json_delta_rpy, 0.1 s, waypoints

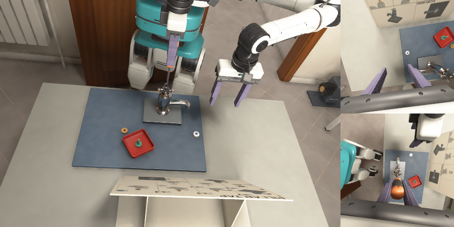R 408 98 298, 0 1 -100, 98 21 0, 32. L 413 307 181, 1 0 -100, 29 -96 0, 76. Base. Camera 1007 203 811, -60 -7 -79, -28 95 12

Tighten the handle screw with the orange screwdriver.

{"right": {"position": {"x": 0.0, "y": 0.1, "z": 2.5}, "rotation": {"roll": -0.1, "pitch": 0.0, "yaw": -9.5}, "grip": 0.00}, "left": {"position": {"x": 0.1, "y": 0.2, "z": -0.4}, "rotation": {"roll": -0.3, "pitch": 0.4, "yaw": 0.6}}, "base": {"forward": -0.4, "left": 0.0, "turn_left": 0.0}}
